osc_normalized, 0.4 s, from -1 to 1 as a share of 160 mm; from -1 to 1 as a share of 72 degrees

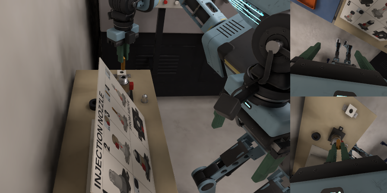R 447 -385 172, -1 0 -100, -88 -47 1, 15. L 397 171 311, 0 0 -100, 0 -100 0, 110. Base. Camera 663 355 636, -30 -70 -64, -94 34 7

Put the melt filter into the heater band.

[0.034, 0.142, -0.016, 0.002, 0.003, 0.106, 1.00, 0.000, 0.000, 0.000, 0.000, 0.000, 0.000, -1.00, 0.000, 0.000, 0.000]
